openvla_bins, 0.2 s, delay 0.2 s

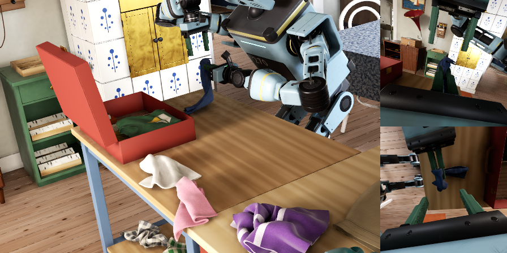R 35 -307 2221, 18 94 30, -77 32 -55, 73. L 70 -241 2211, -63 -29 72, 77 -32 55, 5. Base. Camera 791, -11 -92 -38

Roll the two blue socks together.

117 121 140 128 128 128 185 128 128 128 128 128 128 0 128 128 128
